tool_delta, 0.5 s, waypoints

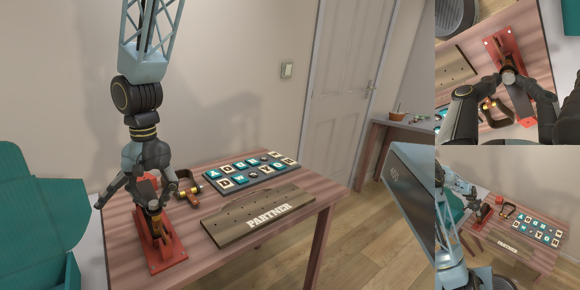R -176 343 464, 0 100 0, -100 0 -7, 23, tips 0 -23 177, 30 126 156, 0 24 181, -30 126 155. Camera 497, -1 38 93, 100 2 0

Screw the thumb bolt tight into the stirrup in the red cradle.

R499501502500501518485t500513494i500499501m500488497r500500500
